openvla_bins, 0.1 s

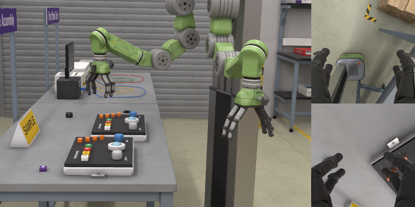R -254 -48 2129, -2 98 20, 83 13 -54, 80, tips 18 -48 147, 18 48 146, -18 48 147, -18 -48 146. L 297 95 1493, -3 98 21, -94 5 -34, 126, tips 18 74 147, 18 -74 147, -18 -74 147, -18 74 147. Base. Camera 518, 2 -98 -20

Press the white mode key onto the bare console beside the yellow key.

done
